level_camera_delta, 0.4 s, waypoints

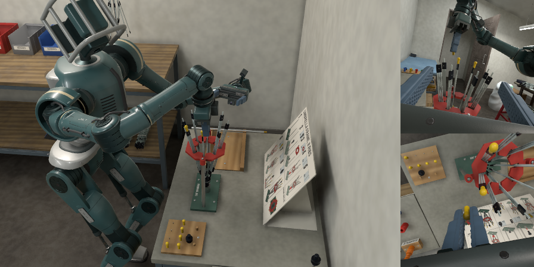R 6 762 1091, 7 99 13, 13 -14 98, 10. L 79 805 1360, -42 -23 -88, -90 -1 43, 100. Base. Camera 1149, -1 58 82, 100 2 0

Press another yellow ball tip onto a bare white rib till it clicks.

R552498548503501502490 L501500500500500500500 B500500500
